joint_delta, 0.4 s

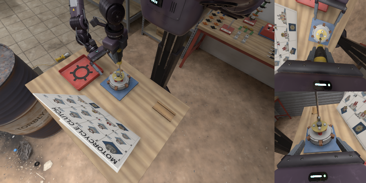R joints 76 73 -127 107 -14 34 -148, 340 -178 937, 0 84 -54, 100 0 0, 110. L joints 115 0 -106 108 -67 19 119, 342 -70 1102, 0 0 -100, -98 -19 0, 29. Torso joints 861. Base. Camera 611 255 1539, -38 -28 -88, -65 76 4

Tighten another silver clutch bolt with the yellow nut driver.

R501501500500499500500500 L566483452521581530028471 B500500500
